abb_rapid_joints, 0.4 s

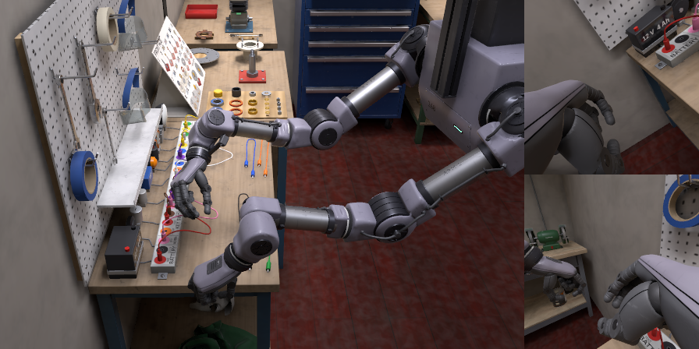R joints 50 -3 58 53 -76 -12, 691 -39 178, -18 68 -71, 87 44 20, 22, tips 15 28 124, 22 65 125, 5 66 125, -11 40 66, -27 38 59. L joints 43 -9 61 -1 -69 -9, 702 164 85, -1 0 -100, -97 23 1, 10, tips 15 -29 108, 22 -64 109, 5 -43 74, -11 -40 66, -27 -38 59. Torso joints 523. Base. Camera 820 1016 1000, -22 -80 -56, -97 26 0
T_ROB_R: MoveAbsJ [50.0,-3.3,58.0,53.3,-75.6,-12.3], vmax, fine, tool0;
T_ROB_R: g_MoveTo 22.3;
T_ROB_R: Set_thumb [14.9,28.2,124.2];
T_ROB_R: Set_index [22.1,65.2,125.2];
T_ROB_R: Set_middle [5.0,65.6,125.0];
T_ROB_R: Set_ring [-11.3,40.0,65.7];
T_ROB_R: Set_little [-27.0,37.5,59.3];
T_ROB_L: MoveAbsJ [43.1,-9.2,61.2,-1.3,-68.6,-8.7], vmax, fine, tool0;
T_ROB_L: g_MoveTo 9.9;
T_ROB_L: Set_thumb [15.1,-28.8,108.5];
T_ROB_L: Set_index [22.4,-64.1,109.4];
T_ROB_L: Set_middle [5.0,-43.4,73.8];
T_ROB_L: Set_ring [-11.3,-40.0,65.8];
T_ROB_L: Set_little [-27.1,-37.8,59.1];
Set_torso [523.2];
Set_base [0.0,0.0,0.0];

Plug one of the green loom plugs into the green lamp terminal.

T_ROB_R: MoveAbsJ [49.9,-3.3,58.1,53.3,-75.6,-12.2], vmax, fine, tool0;
T_ROB_R: g_MoveTo 22.5;
T_ROB_R: Set_thumb [14.9,28.3,124.2];
T_ROB_R: Set_index [22.3,65.1,125.2];
T_ROB_R: Set_middle [5.0,66.4,125.1];
T_ROB_R: Set_ring [-11.5,39.9,65.7];
T_ROB_R: Set_little [-26.5,37.3,58.8];
T_ROB_L: MoveAbsJ [43.1,-9.3,61.3,-1.4,-68.6,-8.7], vmax, fine, tool0;
T_ROB_L: g_MoveTo 10.2;
T_ROB_L: Set_thumb [15.0,-28.9,108.5];
T_ROB_L: Set_index [22.7,-63.6,109.4];
T_ROB_L: Set_middle [5.0,-43.4,73.9];
T_ROB_L: Set_ring [-11.5,-40.5,65.7];
T_ROB_L: Set_little [-27.2,-37.8,59.2];
Set_base [-57.5,-108.7,2.6];
